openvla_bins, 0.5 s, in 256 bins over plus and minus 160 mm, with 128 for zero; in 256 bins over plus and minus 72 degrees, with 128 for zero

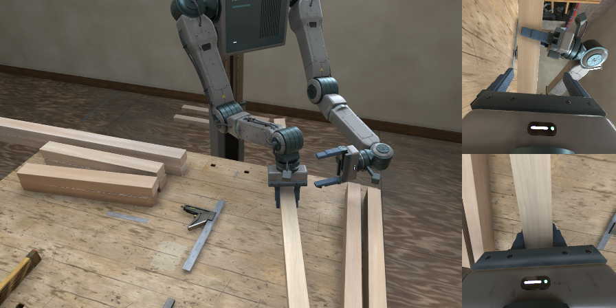R 170 150 1046, 6 90 43, -100 2 9, 43. L 280 52 1091, -97 21 -13, -10 -80 -59, 104. Camera 1743, 0 -80 -60

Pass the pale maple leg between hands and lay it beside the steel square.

69 182 138 129 137 139 76 129 128 128 128 128 128 241
